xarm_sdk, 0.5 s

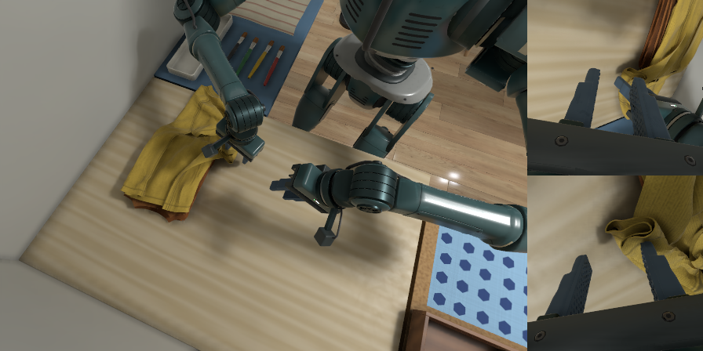R 432 -121 47, 2 -18 -98, 7 -98 18, 50. L 463 55 147, 22 -60 -77, 28 -72 64, 31. Base. Camera 631 146 684, -29 -25 -93, -68 74 1
right.set_servo_cartesian([432.5, -120.8, 47.2, 169.8, -0.4, 4.2])
right.set_gripper_position(385)
left.set_servo_cartesian([462.9, 55.4, 146.8, 140.4, 0.4, 20.7])
left.set_gripper_position(239)
base.move(0.0, 0.0, 0.0)

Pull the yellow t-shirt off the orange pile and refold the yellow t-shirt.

right.set_servo_cartesian([431.8, -120.9, 34.6, 169.8, 0.1, 4.2])
left.set_servo_cartesian([463.1, 55.3, 146.7, 140.4, 0.4, 20.7])
base.move(-0.1, 0.0, 0.0)
